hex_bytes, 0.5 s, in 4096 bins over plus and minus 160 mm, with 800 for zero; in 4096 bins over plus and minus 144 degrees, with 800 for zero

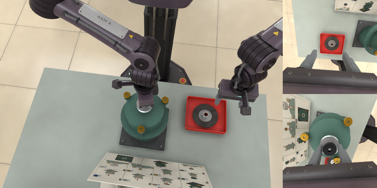R -5 895 392, 0 100 0, -13 0 99, 42. L 285 857 368, 0 100 0, -99 0 15, 69. Base. Camera 1178, -2 90 43, 100 2 0

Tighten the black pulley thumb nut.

7FD8068007FB8014AD9F18008008008008008005E5800800800
